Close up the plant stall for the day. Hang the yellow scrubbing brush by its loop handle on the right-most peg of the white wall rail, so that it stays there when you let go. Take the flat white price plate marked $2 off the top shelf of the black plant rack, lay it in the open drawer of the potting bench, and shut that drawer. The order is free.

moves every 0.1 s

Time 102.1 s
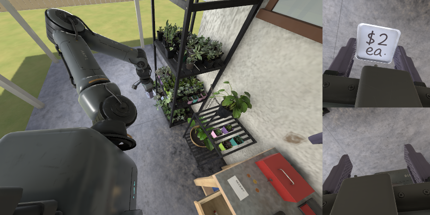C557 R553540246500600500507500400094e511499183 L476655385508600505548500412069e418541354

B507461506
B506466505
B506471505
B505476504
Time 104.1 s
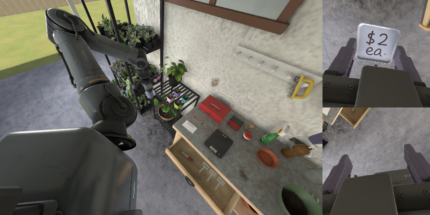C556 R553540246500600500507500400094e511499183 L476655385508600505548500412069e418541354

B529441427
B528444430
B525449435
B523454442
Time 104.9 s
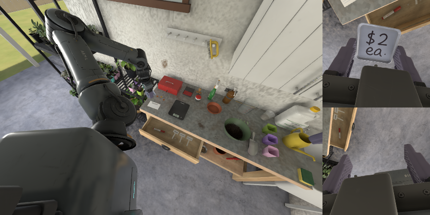C557 R553540246500600500507500400094e511499183 L476655385508600505548500412069e417541354

B505491489
hold
hold
hold
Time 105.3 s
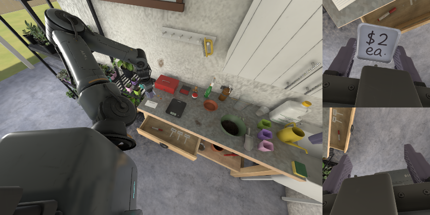C557 R553540246500600500507500400094e511499183 L476655385509600505548500412069e417541353

hold
hold
R500502500 L500502500
R500507500e500507500 L500507500e500507500
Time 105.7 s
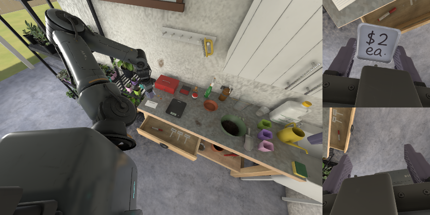C557 R553540246500600500507500400094e511499183 L476656385509600505548500412069e418541354

R500515500e500516499 L500515500e500515499
R500522500e500521500 L500521500e500521500
R500526500e499521503 L500525500e501523502
R500525500e499520503 L500525500e501522502
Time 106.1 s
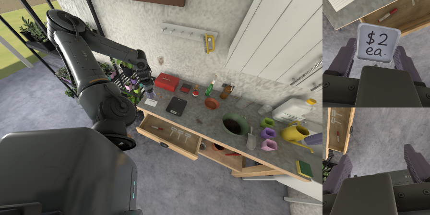C557 R553542246500600500507500400094e510498184 L476657385509600505548500412069e418540354

R500521500e500520500 L500521500e500520500
R500519500e500520499 L500519500e499520500
R500520500e500520500 L499520500e500520500
R500520500e500520500 L499520500e500520500
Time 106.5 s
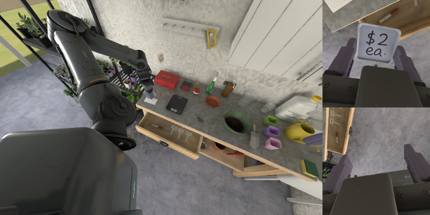C557 R553542246500600500507500400094e510498185 L476657385509600505548500412069e418540354

R500519500e500520499 L500519500e500520500
R500517500e501520497 L500517500e499519499
R500511500e502518495 L500511500e498515497
R500504500 L500504500
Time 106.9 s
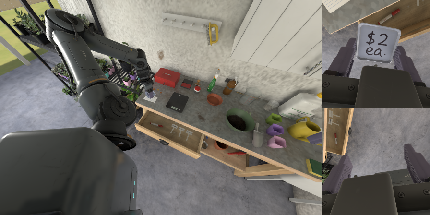C557 R553540246500600500507500400094e511498183 L476655385509600505548500412069e418540354

hold
R500500500
hold
hold
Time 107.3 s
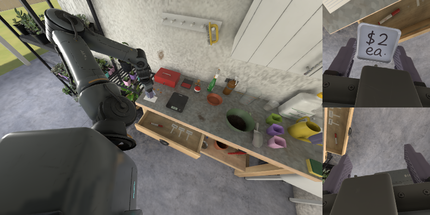C557 R553540246500600500507500400094e511499183 L476655385509600505548500412069e418541353

L508518489499496502500
L516536478498492505500
L521543474498490506500
L519542475498490506500
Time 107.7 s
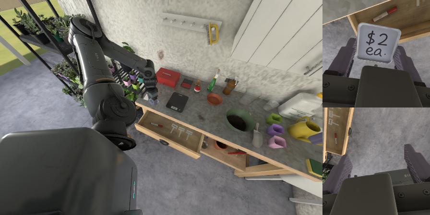C557 R553540246500600500507500400094e511499183 L483670376501600503558502419069e427548362

L519542475498489505500
L519544473498489504500
L519543473499489503500
L519541474500488501500
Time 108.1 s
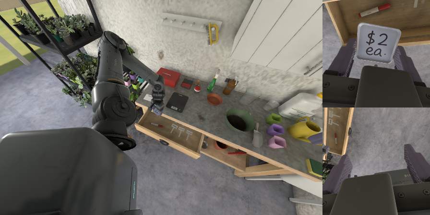C557 R553540246500600500507500400094e511499183 L491689364495600500571504430069e444562371

L518540476502488499500
L517539476503488497500
L517539476503487495500
L515540477504487495500
